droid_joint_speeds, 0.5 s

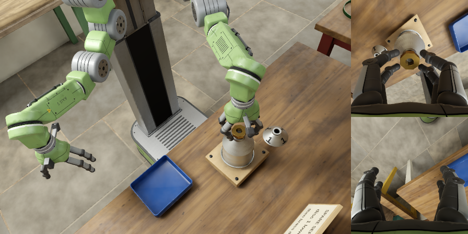R joints 59 -15 78 50 118 150 5, 299 -555 158, 0 0 -100, 59 81 0, 126, tips 18 -74 147, 18 74 147, -18 74 147, -18 -74 147. L joints -29 46 36 18 137 124 -140, 607 -96 189, 0 -1 -100, -58 -81 1, 42, tips 19 29 146, 18 -29 146, -18 -29 146, -18 29 147. Torso joints 761. Base. Camera 889 -472 943, -50 29 -81, 66 74 -14

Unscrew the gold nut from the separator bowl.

[0.00, 0.00, 0.00, 0.00, 0.00, 0.00, 0.00, 0.00, 0.000, 0.000, 0.000, 0.000, 0.000, 0.000, 0.000, 0.000, 0.000, 0.000, 0.000, 0.000, 0.00, 0.00, -0.01, 0.01, 0.00, -0.01, 0.01, 0.75, 0.001, -0.015, 0.000, 0.000, 0.011, 0.000, 0.000, 0.013, 0.000, 0.000, -0.015, 0.000, 0.000, 0.000, 0.000, 0.000]
